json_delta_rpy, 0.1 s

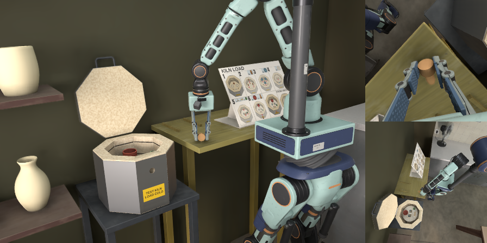R 271 301 950, 15 -6 -99, 39 92 0, 31. Base. Camera -823 891 1370, 87 -40 -28, -43 -90 -5

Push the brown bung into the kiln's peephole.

{"arm": {"position": {"x": 0.0, "y": 0.0, "z": 3.0}, "grip": 0.00}}
